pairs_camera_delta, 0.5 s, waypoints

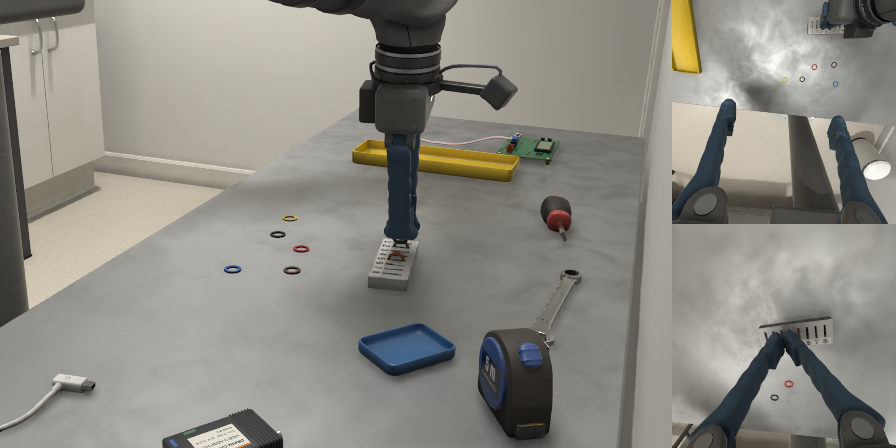R 70 1 896, 0 90 44, -21 43 -88, 1. L -42 -277 942, -3 94 34, -38 31 -87, 124. Camera 353, 2 -94 -34

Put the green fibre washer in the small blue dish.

R: position x=-6 y=+18 z=-135 rotation rx=+5.0 ry=+7.7 rz=+1.6 grip=-1 | L: position x=+0 y=+0 z=+0
